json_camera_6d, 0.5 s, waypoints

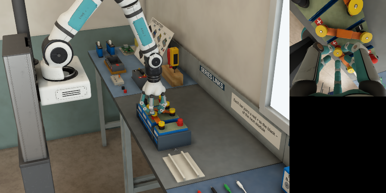R 45 60 1851, 3 90 44, 36 40 -84, 38, tips 0 -27 147, 27 -9 147, 16 22 147, -16 22 147, -27 -9 147. Base. Camera 1858, -3 -90 -44
{"arm": {"position": [0.045, 0.060, 1.851], "rotation": [0.931, -0.185, 0.315, 0.364, 0.401, -0.841], "gripper": 0.038, "thumb": [0.000, -0.027, 0.147], "index": [0.027, -0.009, 0.147], "middle": [0.016, 0.022, 0.147], "ring": [-0.016, 0.022, 0.147], "little": [-0.027, -0.009, 0.147]}, "base": [0.000, 0.000, 0.000]}

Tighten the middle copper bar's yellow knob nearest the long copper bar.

{"arm": {"position": [0.046, 0.074, 1.858], "rotation": [0.931, -0.186, 0.313, 0.363, 0.401, -0.841], "gripper": 0.024, "thumb": [0.000, -0.020, 0.147], "index": [0.020, -0.007, 0.146], "middle": [0.011, 0.015, 0.146], "ring": [-0.012, 0.016, 0.146], "little": [-0.021, -0.007, 0.146]}, "base": [0.000, 0.000, 0.000]}
